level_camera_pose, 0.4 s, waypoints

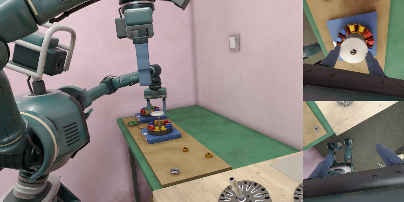R -19 55 469, 0 100 0, 3 0 -100, 110. L -2 324 1134, 0 100 0, 99 1 -11, 63. Base. Camera 465, -2 23 97, 100 10 0
R495514367500600500503500400110 L499581534500600500599501489063 B500500500

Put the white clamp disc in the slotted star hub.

L501584532500600500599500489053
